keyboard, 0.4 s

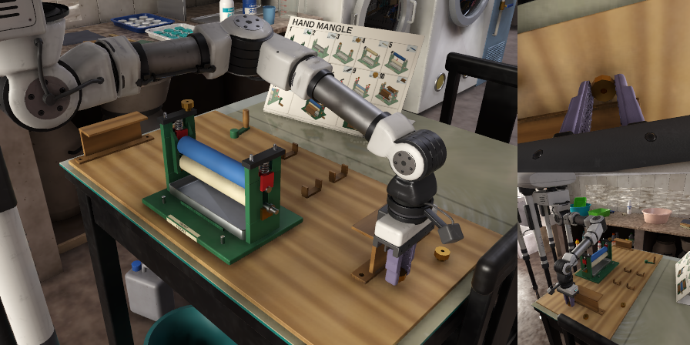R 236 569 664, 1 100 0, -72 1 -69, 26. Base. Camera 609, 0 49 87, 100 0 0

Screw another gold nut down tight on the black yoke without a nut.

> a13 r85 w6 q34 x26
